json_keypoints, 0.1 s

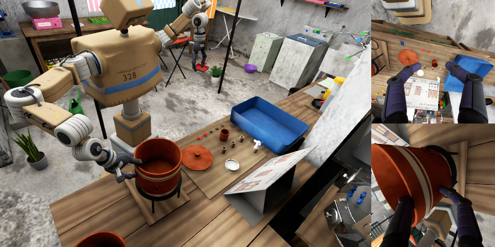R 468 -370 250, 25 53 -81, -40 -71 -58, 8, tips 0 -5 144, 0 20 148. L 314 255 429, 12 0 -99, 0 100 1, 51, tips 0 35 146, 0 -33 147. Base. Camera 845 -664 907, -40 64 -65, 80 59 9
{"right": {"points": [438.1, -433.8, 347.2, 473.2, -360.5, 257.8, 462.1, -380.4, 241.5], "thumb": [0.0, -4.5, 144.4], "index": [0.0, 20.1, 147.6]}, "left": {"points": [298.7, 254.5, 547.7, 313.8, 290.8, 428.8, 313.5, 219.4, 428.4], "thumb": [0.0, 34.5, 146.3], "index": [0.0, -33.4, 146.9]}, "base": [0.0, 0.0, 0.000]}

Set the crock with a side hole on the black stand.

{"right": {"points": [425.0, -433.5, 351.1, 465.8, -361.7, 263.5, 456.8, -374.5, 251.1], "thumb": [0.0, 17.9, 129.6], "index": [0.0, -26.6, 119.6]}, "left": {"points": [298.2, 254.8, 547.8, 313.4, 291.0, 428.9, 313.1, 219.5, 428.6], "index": [0.0, -33.8, 146.9]}, "base": [0.1, 0.1, 0.000]}
